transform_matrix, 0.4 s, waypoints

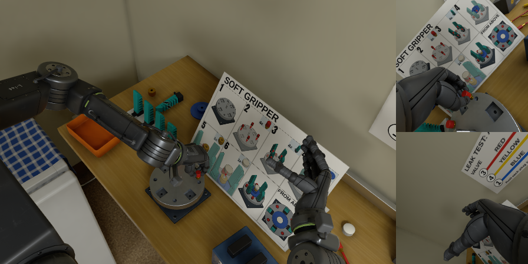R 515 -232 443, 18 97 17, 98 -15 -15, 81, tips 13 -10 103, 18 89 104, 3 90 105, -11 90 102, -24 88 86. L 510 2 117, 5 -1 -100, -97 22 -6, 6, tips 13 -29 104, 21 -48 106, 5 -46 104, -8 -35 48, -18 -35 43. Base. Camera 118 -403 998, 43 45 -78, 72 -69 0
right matrix: 0.115 0.978 0.175 0.515 -0.196 -0.150 0.969 -0.232 0.974 -0.146 0.175 0.443; gripper: 0.081; thumb: 0.013 -0.010 0.103; index: 0.018 0.089 0.104; middle: 0.003 0.090 0.105; ring: -0.011 0.090 0.102; little: -0.024 0.088 0.086
left matrix: -0.223 -0.973 0.055 0.510 -0.975 0.223 -0.010 0.002 -0.003 -0.055 -0.998 0.117; gripper: 0.006; thumb: 0.013 -0.029 0.104; index: 0.021 -0.048 0.106; middle: 0.005 -0.046 0.104; ring: -0.008 -0.035 0.048; little: -0.018 -0.035 0.043
base: 0.000 0.000 0.000

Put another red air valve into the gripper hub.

right matrix: 0.113 0.978 0.175 0.515 -0.194 -0.151 0.969 -0.231 0.974 -0.143 0.173 0.443
left matrix: -0.224 -0.973 0.059 0.510 -0.975 0.223 -0.016 -0.004 0.002 -0.061 -0.998 0.105; gripper: 0.000; thumb: 0.015 -0.044 0.098; index: 0.018 -0.037 0.101; middle: 0.004 -0.041 0.102; ring: -0.009 -0.036 0.047
